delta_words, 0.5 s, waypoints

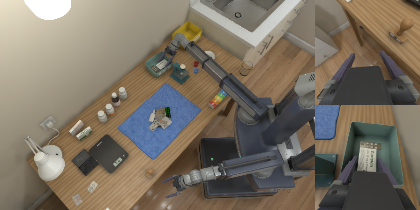R 35 1638 1225, -51 74 -43, -65 0 76, 62. L 48 1637 298, -66 74 -14, -21 0 98, 80. Camera 1666, 0 88 47, 100 0 0

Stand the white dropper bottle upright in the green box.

R left 19 up 49 near 24 tipnear 10 ccw 1 tipleft 12 L right 0 tipaway 0
